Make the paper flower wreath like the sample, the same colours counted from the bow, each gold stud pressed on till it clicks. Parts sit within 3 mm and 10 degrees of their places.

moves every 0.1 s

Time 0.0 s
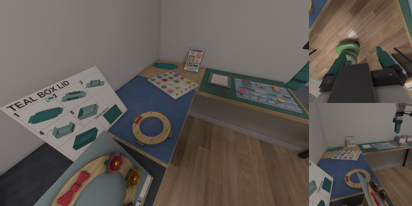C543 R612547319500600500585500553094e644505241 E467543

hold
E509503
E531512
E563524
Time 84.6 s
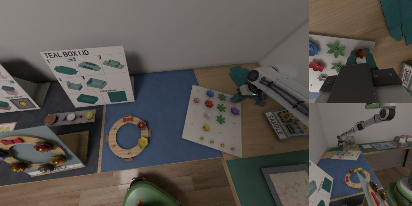C566 R624646315500600500600500498030e603556238 E529566

R500500500500500500496
R500500500500500500509
R500500500500500500497
hold
hold
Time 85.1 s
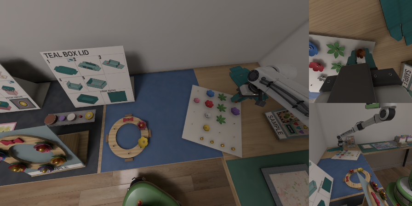C566 R624646315500600500600500498028e603556238 E529566

hold
hold
hold
hold
R500496500
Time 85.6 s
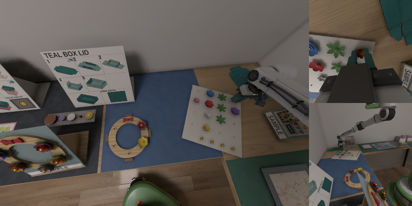C566 R624646315500600500600500498026e603556238 E529566

R499492500
R498485498500499500497
R493480496500497500496e511486490
R481479491500496500509e516482483
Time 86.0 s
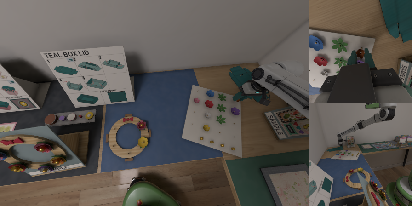C566 R622639314500600500600500501025e605553235 E529566

R467482486500494500500
R456489481500494500509
R450493478500494501497
R448497477500494501500e509496483
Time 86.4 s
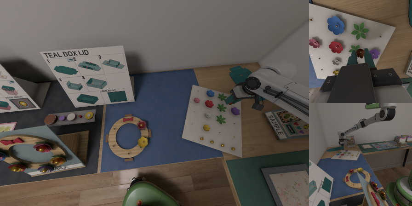C566 R603634306500600500600500510025e612549226 E529566

R448498477500494501500
R448499478499494500500
R448500477499494500500
R448500477500494501500e500503499
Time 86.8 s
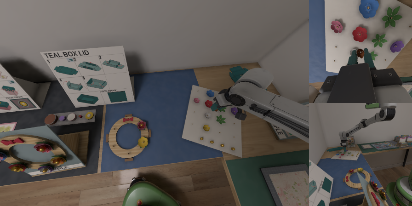C566 R581634297500600500598499518023e614549222 E529566

R448500477500493501500e498503503
R448500478500493500500e496505506
R448500478500494500500e494508508
R448500477499494501500e492509511
